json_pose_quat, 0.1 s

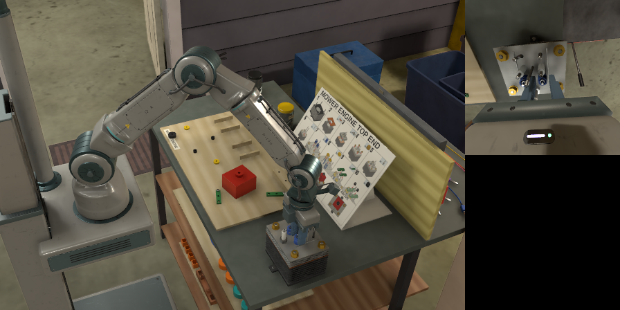R 518 -295 843, 0 0 -100, 2 -100 0, 27. Base. Camera -26 -1170 1926, 29 73 -62, 93 -38 0
{"arm": {"position": [0.518, -0.295, 0.843], "rotation": [0.000, -1.000, -0.011, -0.001], "gripper": 0.027}, "base": [0.000, 0.000, 0.000]}

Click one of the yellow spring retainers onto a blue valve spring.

{"arm": {"position": [0.518, -0.295, 0.846], "gripper": 0.034}}
